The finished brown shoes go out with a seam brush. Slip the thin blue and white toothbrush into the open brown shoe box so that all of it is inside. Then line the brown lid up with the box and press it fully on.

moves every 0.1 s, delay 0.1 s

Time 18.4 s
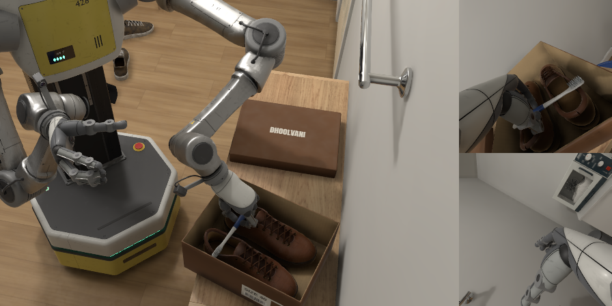C549 R447674398597483483482497402104t509490633i525612635m507613635r489613631e368763445 L510763416508599508413503549001t518461622i519436624m507451568r489453560e524694503

Lt500501500i500499500
Lt500503500i500497500
Lt499506500i499494500m500501504r500502503
Li499496500m500502507r500501505
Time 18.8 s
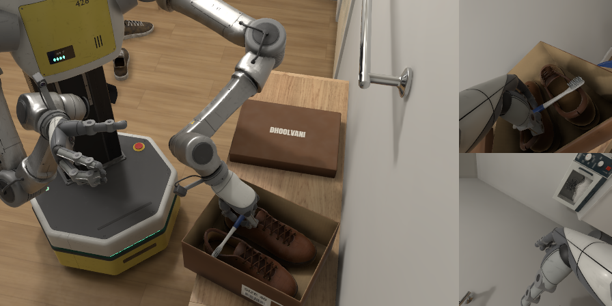C549 R447674398597483483482497402104t509490633i525612635m507613635r489613631e368763445 L510763416508599508413503549005t517464622i519434624m507451568r489453560e524694503

Lm500502508r500501506
L500498501t500501500i499498500m500501507r500501506
L500492501m500500505r500501505
L500484501m500499504r500502504
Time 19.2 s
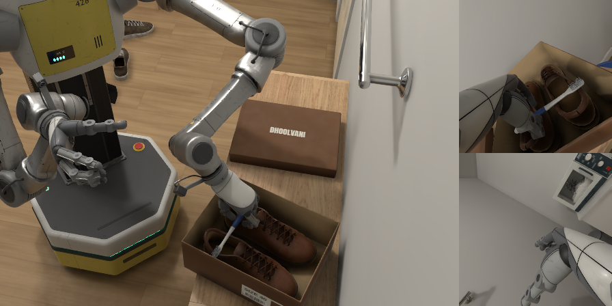C549 R447674398597483483482497402104t509490633i525612635m507613635r489613631e368763445 L510763416508599508413503549009t517468622i518431623m507454577r489455567e524694503

L499475500r500501503
L499470500i500501500e502483500
L499466501e502478499
L499464501
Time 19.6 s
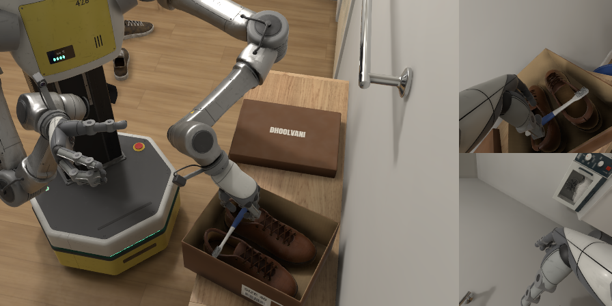C549 R447674398597483483482497402104t509490633i525612635m507613635r489613631e368763445 L510752416508599507413503549010t517468622i518430623m507453580r489456571e525689503

L500469500
L500478500
L499488500
L499496501
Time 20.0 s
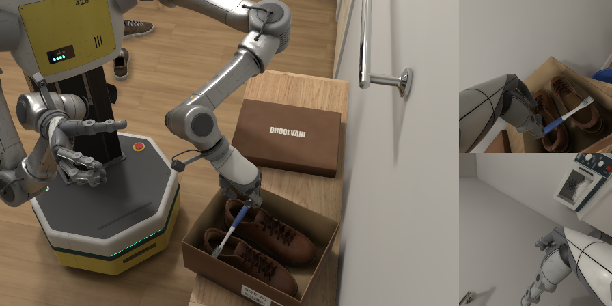C549 R447674398597483483482497402104t509490633i525612635m507613635r489613631e368763445 L510741416508599507413503549010t517468622i518430623m507453580r489456571e526682504

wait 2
Lt500501501i500499502m500500501
Lt498508507i499489509m499499513r500502505
Lt495522513i502474513m498489534r500500526
Lt493535511i506464509m497462550r499471554
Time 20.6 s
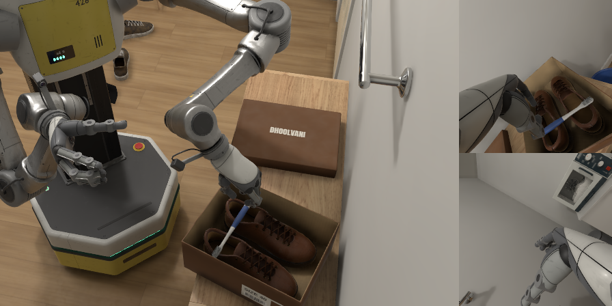C549 R447674398597483483482497402104t509490633i525612635m507613635r489613631e368763445 L510741416508599508413503549013t516470624i518427627m507453583r489457572e526681504

Lt494532504i507471502m499440540r498441554
Li505486498m501447520r499440532
Lt499510498i502495499m502469504r501461507
Lm502489500r501482498
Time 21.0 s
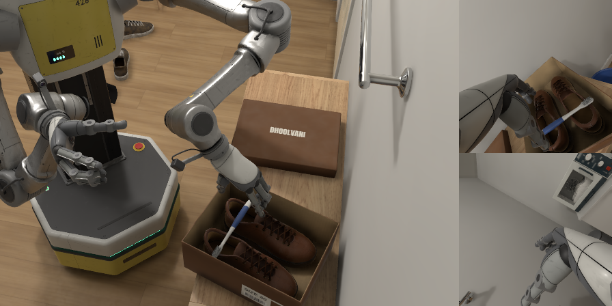C549 R447674398597483483482497402104t509490633i525612635m507613635r489613631e368763445 L510741416508599508413503549096t509506634i524390636m505399635r487407633e526681504

Li501496499r501489499
hold
L502499501500502500500
L505499501501506499500
